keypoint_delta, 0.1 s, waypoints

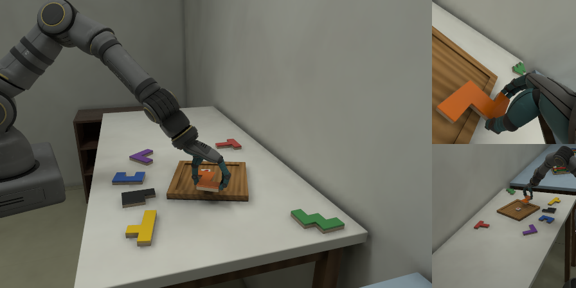R -14 350 667, 1 100 4, 97 0 -22, 50, tips 13 7 105, 17 70 106, 3 70 105. Base. Camera 1188, 0 35 94, 100 0 0

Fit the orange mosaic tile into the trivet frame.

R498504530511499492485499513t501518498i500487499m500493499 B500500500
